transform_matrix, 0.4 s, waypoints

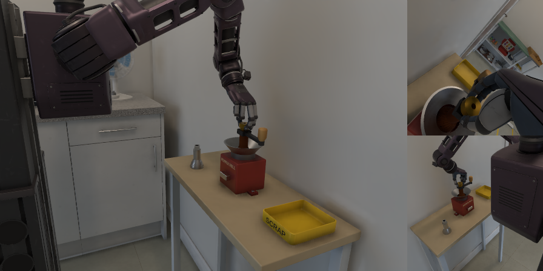R 477 -98 192, 0 0 -100, 5 -100 0, 26, tips 13 19 104, 20 58 105, 5 57 105, -8 34 55, -18 33 49. Base. Camera 42 -771 386, 40 87 -28, 91 -41 1
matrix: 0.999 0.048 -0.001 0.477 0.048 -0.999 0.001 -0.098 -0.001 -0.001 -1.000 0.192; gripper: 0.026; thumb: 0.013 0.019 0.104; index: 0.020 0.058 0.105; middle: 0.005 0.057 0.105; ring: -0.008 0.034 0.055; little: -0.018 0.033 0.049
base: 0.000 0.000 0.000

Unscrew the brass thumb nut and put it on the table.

matrix: 0.952 0.307 -0.003 0.477 0.307 -0.952 0.001 -0.098 -0.003 -0.002 -1.000 0.191; gripper: 0.009; thumb: 0.015 0.043 0.097; index: 0.019 0.045 0.102; middle: 0.005 0.047 0.101; ring: -0.008 0.034 0.051; little: -0.017 0.034 0.046
